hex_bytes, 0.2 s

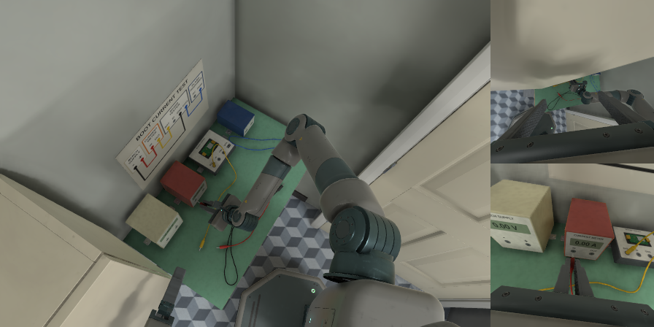R -125 1260 343, -59 71 37, 53 0 85, 10. L -153 831 9, 8 76 64, 37 -62 69, 128. Base. Camera 1311, 2 92 38, 100 -3 0

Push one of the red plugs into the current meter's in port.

80B7F98137ED7FC816FF9800800800800800800000800800800
